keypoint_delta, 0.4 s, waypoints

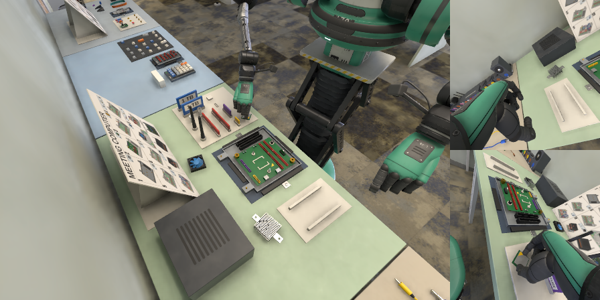R 60 688 728, 0 100 0, -20 0 -98, 12, tips 15 28 124, 15 66 125, 7 44 71, -10 41 63, -21 40 57. L 337 489 273, -1 100 0, 74 1 67, 24, tips 17 -20 107, 16 -74 108, 6 -44 74, -10 -40 66, -21 -39 59. Base. Camera 703, -4 79 61, 100 5 0

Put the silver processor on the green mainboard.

R504502499494500496507500504t500500500i500499500m500500501r500500500l500500501 L500500500503500503496500497t500500500i500500500m500500500r500500500l500500500 B500500500
